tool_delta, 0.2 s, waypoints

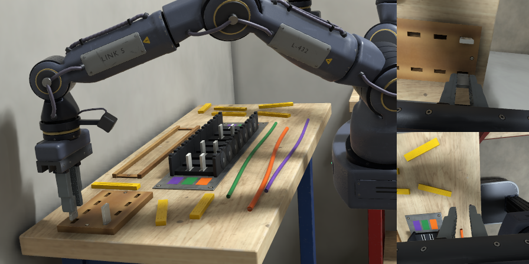R 267 249 1718, 1 100 0, 95 0 -31, 20. L -255 373 1023, 0 100 0, -30 0 -95, 19. Base. Camera 421, -2 25 97, 100 8 0

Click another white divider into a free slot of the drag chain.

R500500500 L504478460500500500481 B500500501
